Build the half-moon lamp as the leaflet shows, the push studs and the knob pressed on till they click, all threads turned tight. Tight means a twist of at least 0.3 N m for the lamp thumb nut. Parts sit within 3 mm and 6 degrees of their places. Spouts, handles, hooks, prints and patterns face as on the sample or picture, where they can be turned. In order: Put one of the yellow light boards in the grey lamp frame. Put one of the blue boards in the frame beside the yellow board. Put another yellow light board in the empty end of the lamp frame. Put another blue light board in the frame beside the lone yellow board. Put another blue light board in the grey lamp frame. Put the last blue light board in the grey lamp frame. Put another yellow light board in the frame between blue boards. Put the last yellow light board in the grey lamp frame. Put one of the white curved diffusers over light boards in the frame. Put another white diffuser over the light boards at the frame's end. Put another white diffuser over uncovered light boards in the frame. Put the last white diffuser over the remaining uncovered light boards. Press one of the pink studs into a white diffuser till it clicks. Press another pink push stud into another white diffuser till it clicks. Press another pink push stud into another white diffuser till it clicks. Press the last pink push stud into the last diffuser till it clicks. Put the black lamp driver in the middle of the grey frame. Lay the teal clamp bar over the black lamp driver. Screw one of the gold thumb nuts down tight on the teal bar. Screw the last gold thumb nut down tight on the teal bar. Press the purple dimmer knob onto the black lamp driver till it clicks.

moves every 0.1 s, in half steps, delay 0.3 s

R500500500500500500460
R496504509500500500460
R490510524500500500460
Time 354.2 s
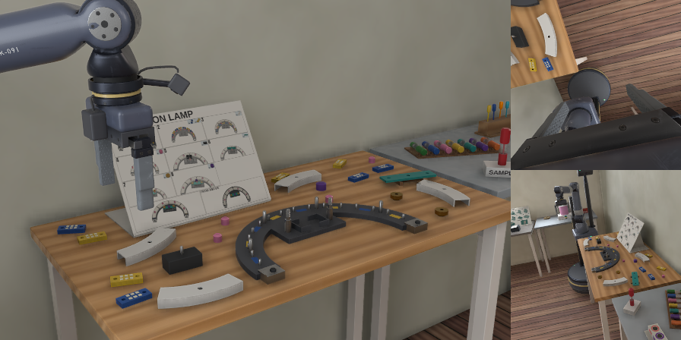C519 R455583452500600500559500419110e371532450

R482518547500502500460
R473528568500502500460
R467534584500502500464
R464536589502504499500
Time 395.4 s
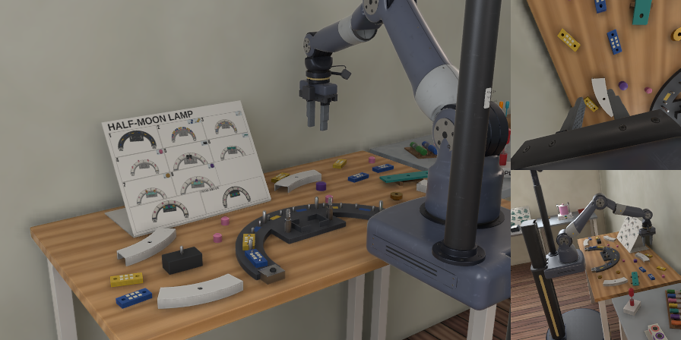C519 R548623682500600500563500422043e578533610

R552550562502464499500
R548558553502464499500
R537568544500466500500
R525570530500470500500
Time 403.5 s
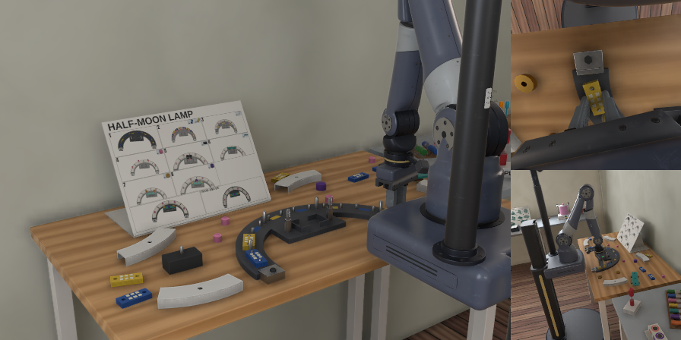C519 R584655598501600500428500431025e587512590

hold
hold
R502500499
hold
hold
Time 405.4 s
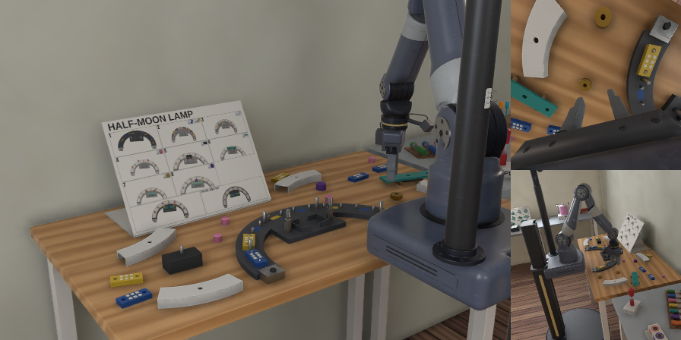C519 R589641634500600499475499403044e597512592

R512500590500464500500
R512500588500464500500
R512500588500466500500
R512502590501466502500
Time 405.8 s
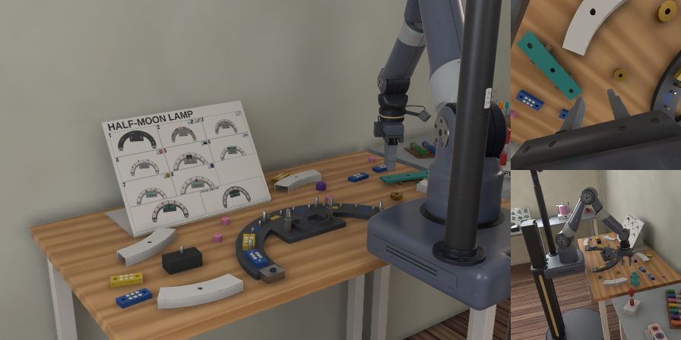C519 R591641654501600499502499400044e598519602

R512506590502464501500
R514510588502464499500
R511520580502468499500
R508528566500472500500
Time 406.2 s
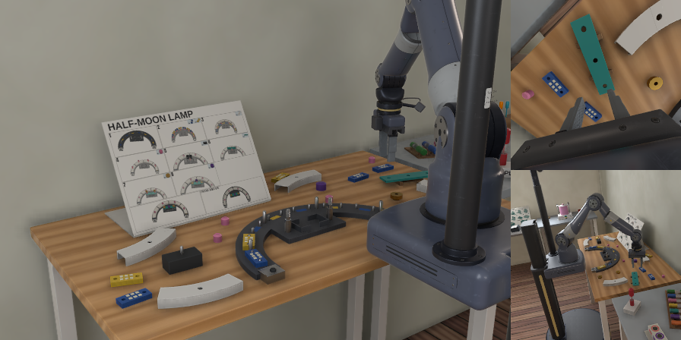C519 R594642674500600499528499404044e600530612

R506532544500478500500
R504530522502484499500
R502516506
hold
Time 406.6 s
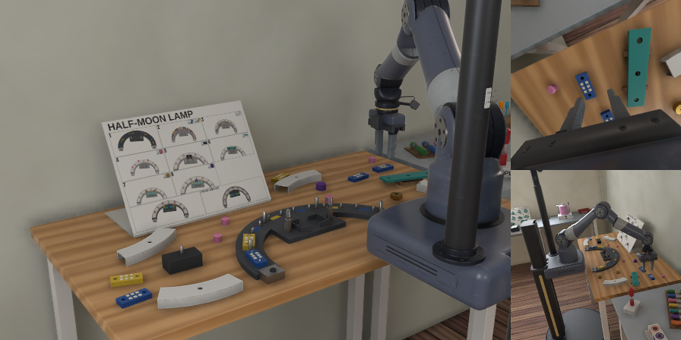C519 R596647691500600499550499414044e601543622

hold
hold
hold
R501498496
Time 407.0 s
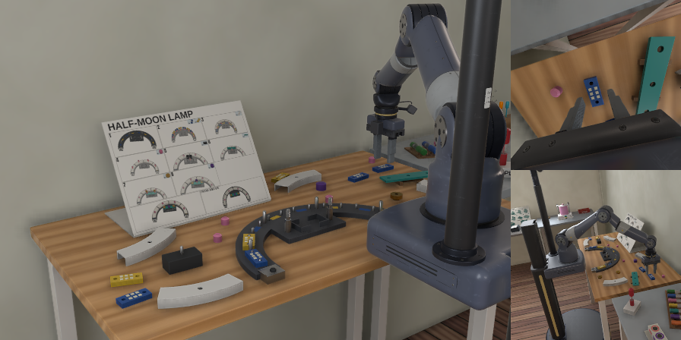C519 R596650693501600500554499416044e601545623

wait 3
R500510500501502502500
R499522504501504502500
R499532502
R500530500500502500500
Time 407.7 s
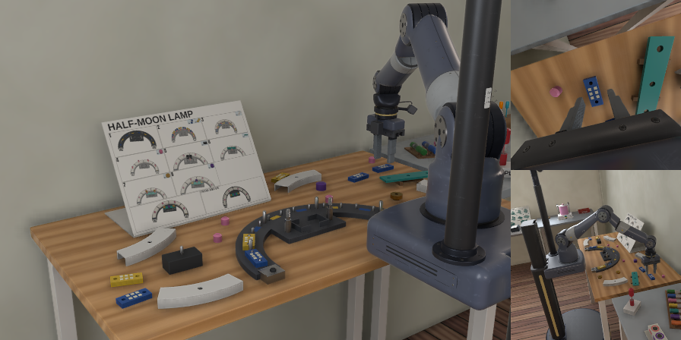C519 R596650692500600500554500416044e601545623

R501518498
hold
hold
R499498498501500502478
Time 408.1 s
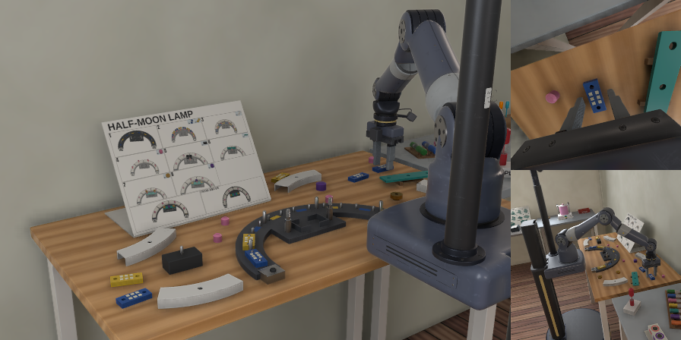C519 R596657693500600499552500415044e601550625

hold
hold
hold
hold
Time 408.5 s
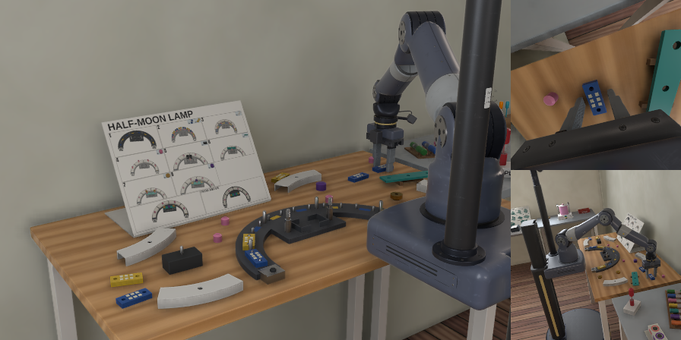C519 R596657693499600500552500415039e601550625

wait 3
R501482498
R501464496502496499500
R497442488502478499500
R491430474500460500500
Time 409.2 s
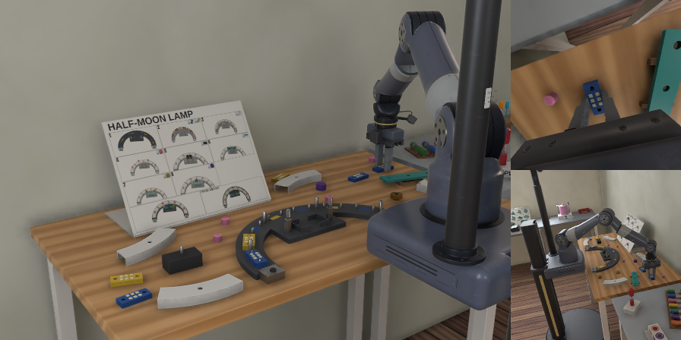C519 R596657693499600500552500415025e601549624

R481434447500444500500
R473450422499436498500
R468466407499434498500
R467482401498434501500
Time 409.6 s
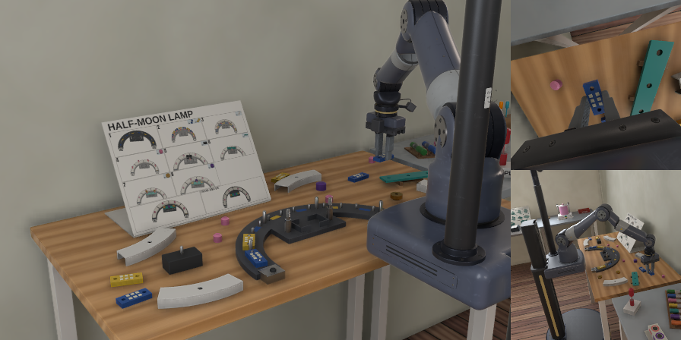C519 R594644689499600501569501428025e600536617

R466492399498432501500
R466496399498432501500
R466498399498434501500
R466498399500432500500
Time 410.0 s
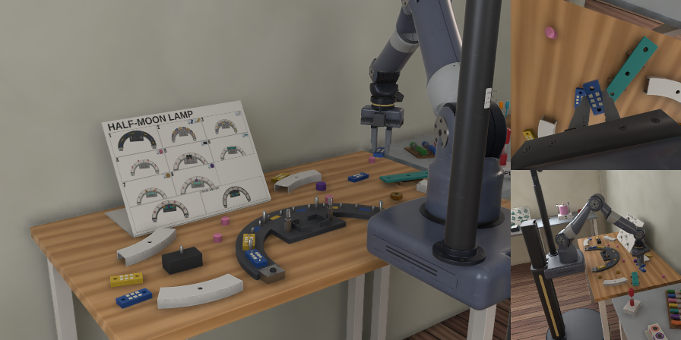C519 R588639669500600500596500470025e596522605

R467498401500434500500
R467498401498434501500
R469498403498434501500
R467500401498434501500
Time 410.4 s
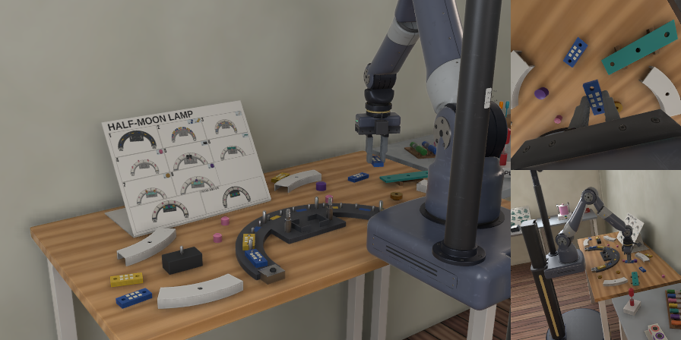C519 R580639647500600500598500522025e592513594

R467504401500432500500
R468510405500434500500
R473526416498440501500
R481538439498452501500
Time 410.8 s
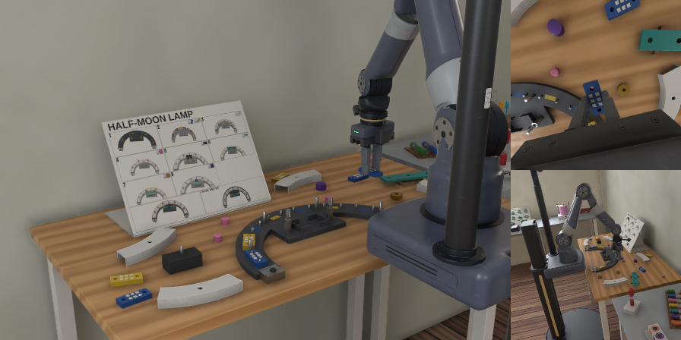C519 R573639625500600500575500566025e588508583

R491540467498472501500
R497534488
R500520500500498500500
hold
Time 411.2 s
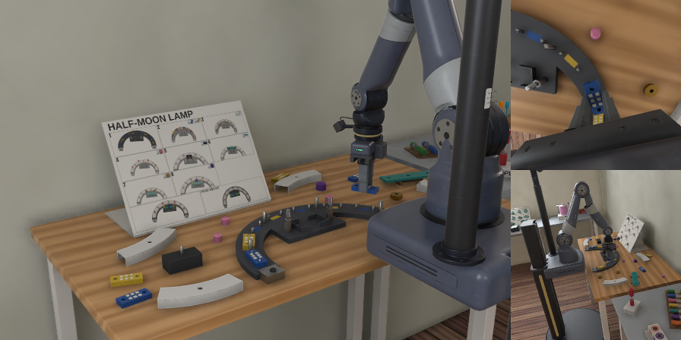C519 R567645609501600500541500591025e582509583

hold
R502498499
hold
hold
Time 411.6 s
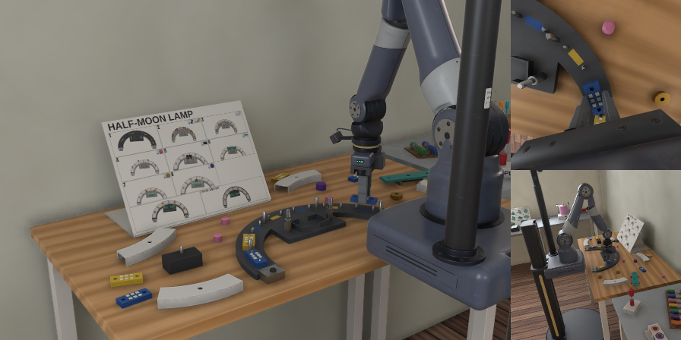C519 R567649609501600500539500592025e581511585

hold
R502500501
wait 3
R502500499
R504504499501500502500
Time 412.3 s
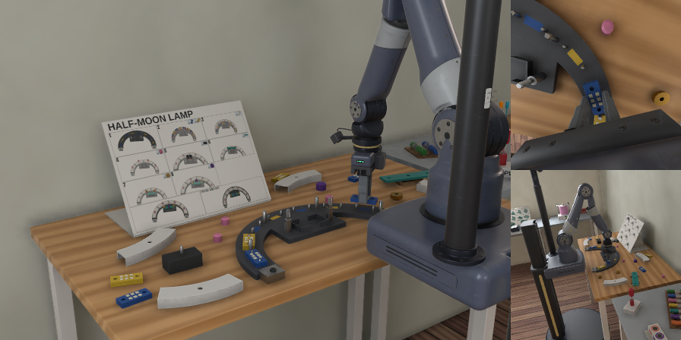C519 R567649609501600500539500592025e581511585

R505506496
R503508497
R502510499
R500510500
R502510499
R502510499
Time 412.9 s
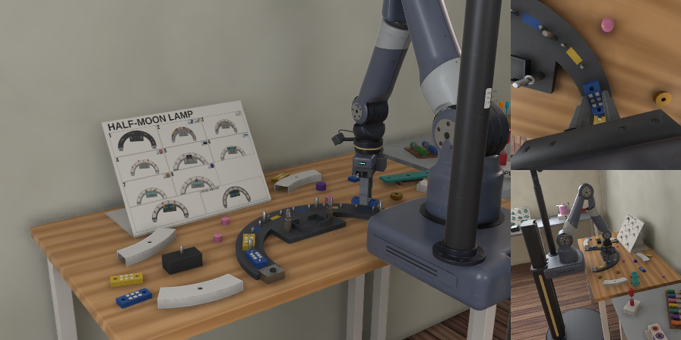C519 R568651609500600500539500592025e581512587

R502510499
R500508500
R500506500
hold
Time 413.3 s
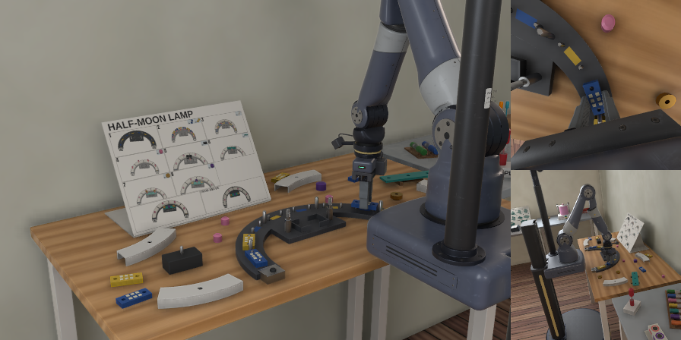C519 R568653609500600500539500592025e579514589

hold
R502500499500500500510
hold
hold
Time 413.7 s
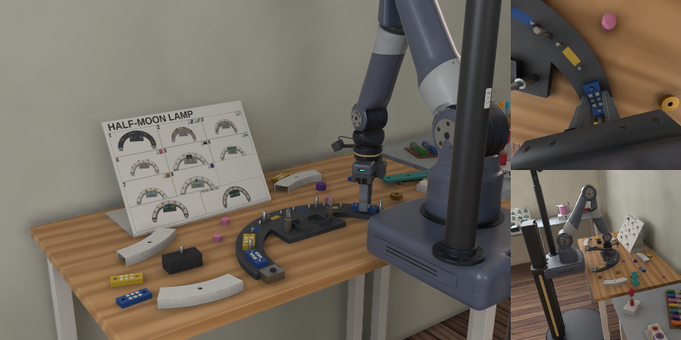C519 R568655609500600500539500592025e579514590

hold
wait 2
R500486500
R501468502500496500509
R502454516500486500500
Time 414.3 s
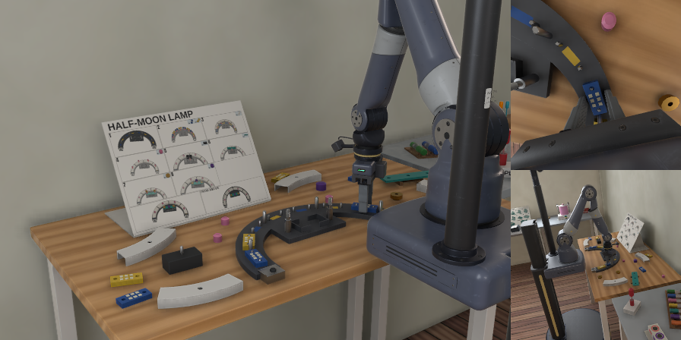C519 R568655609500600500539500592035e579515590

R505450534500474500500
R508458554500468500500
R508472568500466500500
R509484578500466500500
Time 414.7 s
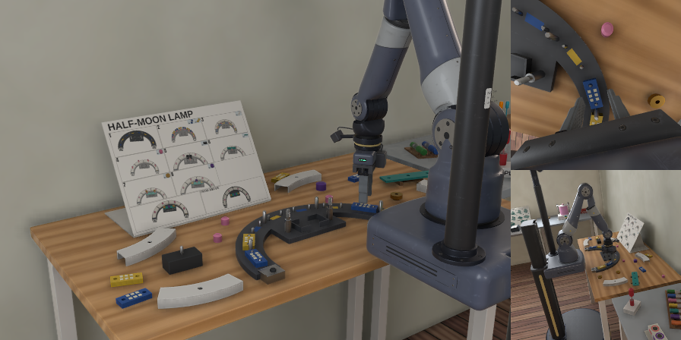C519 R568646613500600500530500596044e584509584

R510492580500466500500
R511496578500466500500
R510498580500464500500
R509500578500464500500
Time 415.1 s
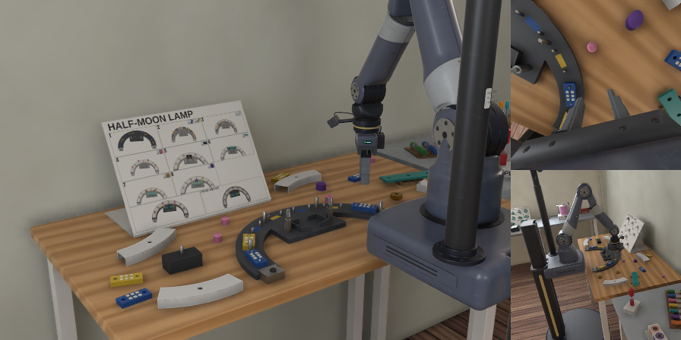C519 R570641629500600499504501600044e587511588

R509502578502466499500
R509502578502466499500
R511502578500466500500
R510506576500466500500
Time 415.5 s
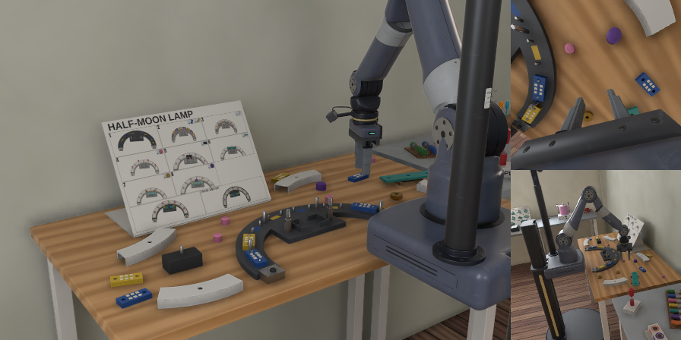C519 R572641647500600499477501597044e588517597

R508512576501466502500
R508522568502468501500
R508530558502470499500
R506530536500478500500
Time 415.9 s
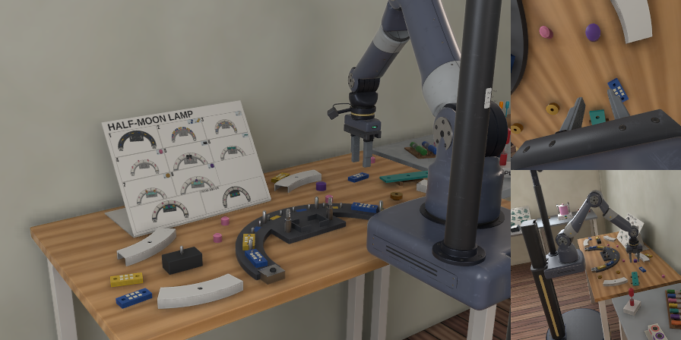C519 R573643664500600498452501588044e589525607

R502526516500486500500
R501514504
hold
hold
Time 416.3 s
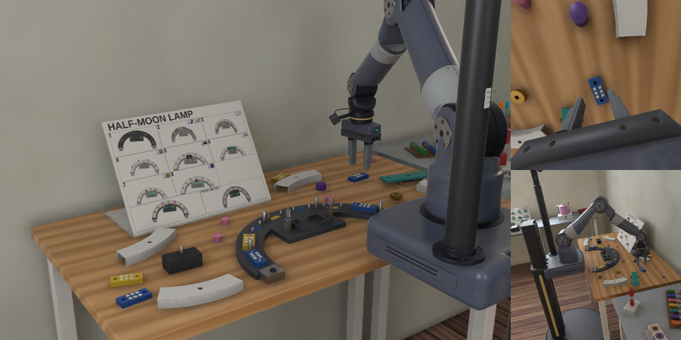C519 R575650673500600498438501578044e589533614

hold
hold
R501498496
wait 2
R499498498
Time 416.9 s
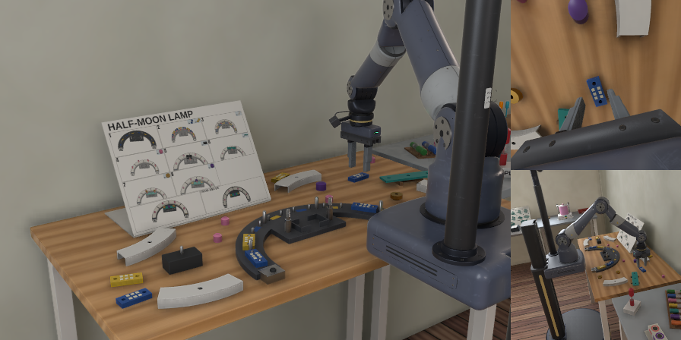C519 R574650673500600499437501578044e589534614

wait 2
R501504502
R501510504502498501500
R501522504502496501500
R501530502
